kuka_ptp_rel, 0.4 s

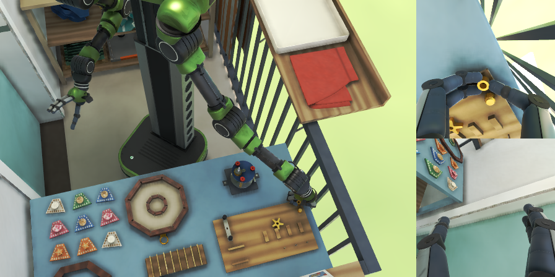R joints -10 -45 138 7 -49 12, 391 -168 226, 99 7 -15, 16 -26 95, 126, tips 0 -75 146, 12 74 147, -12 74 147. L joints 84 32 46 -17 -40 -154, 130 846 9, 0 0 -100, -18 98 0, 8, tips 0 12 129, 12 -14 131, -12 -12 131. Torso joints 756. Base. Camera 810 724 1674, -40 -20 -89, -51 86 3

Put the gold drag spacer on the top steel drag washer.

R: PTP_REL {A1 0.22, A2 -0.01, A3 -0.01, A4 0.22, A5 0.00, A6 -0.29}
L: PTP_REL {A1 -0.57, A2 -5.53, A3 15.04, A4 2.11, A5 -9.85, A6 -3.00}
L: GRIP(0.0)
L: SET_index({index_x 0.0, index_y 0.9, index_z -1.0})
